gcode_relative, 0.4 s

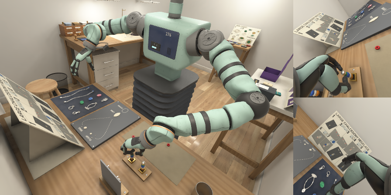R 413 -216 219, 0 0 -100, 100 0 0, 81, tips 13 -10 103, 18 89 104, 3 90 105. L 473 228 54, -1 2 -100, -62 79 2, 11, tips 15 -23 90, 14 -56 92, 5 -37 62. Base. Camera 727 472 582, -63 -52 -57, -69 72 10

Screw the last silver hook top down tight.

T2 G91 G1 X-0.9 Y0.3 Z0.1 A-0.3 B0.1 C45.1 S10.7
